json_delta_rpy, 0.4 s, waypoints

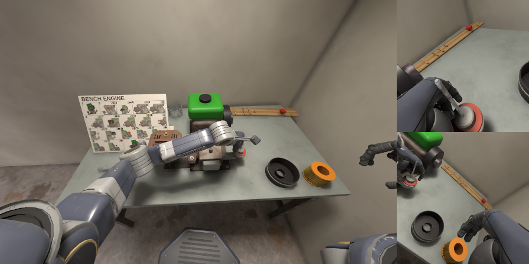R 298 -435 300, 0 -1 -100, 98 17 0, 44, tips 15 17 124, 23 76 125, 6 76 125, -10 40 66, -22 39 60. L 488 -161 95, -11 -29 -95, -93 38 -1, 44, tips 14 -6 120, 15 -88 122, 7 -43 73, -10 -42 64, -21 -39 58. Base. Head 5 47. Camera 112 4 611, 68 6 -73, 8 -100 0

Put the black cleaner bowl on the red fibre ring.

{"right": {"position": {"x": 0.1, "y": 0.1, "z": 0.0}, "rotation": {"roll": -0.1, "pitch": 0.0, "yaw": 0.0}, "grip": 0.48, "thumb": {"thumb_x": 0.0, "thumb_y": -2.0, "thumb_z": 0.0}, "index": {"index_x": 0.0, "index_y": 3.0, "index_z": 0.0}, "middle": {"middle_x": 0.3, "middle_y": 0.6, "middle_z": -0.1}, "ring": {"ring_x": -0.1, "ring_y": 0.0, "ring_z": -0.1}, "little": {"little_x": 0.2, "little_y": -0.1, "little_z": 0.0}}, "left": {"position": {"x": -0.4, "y": -0.2, "z": 3.8}, "rotation": {"roll": -0.1, "pitch": 0.0, "yaw": 0.0}, "thumb": {"thumb_x": 0.8, "thumb_y": 0.1, "thumb_z": 0.0}, "index": {"index_x": 0.1, "index_y": 1.0, "index_z": -0.5}, "middle": {"middle_x": 0.0, "middle_y": -0.1, "middle_z": 0.5}, "ring": {"ring_x": 0.1, "ring_y": 1.3, "ring_z": 2.4}, "little": {"little_x": -0.2, "little_y": -0.2, "little_z": 1.3}}, "base": {"forward": 0.1, "left": 0.0, "turn_left": 0.0}}
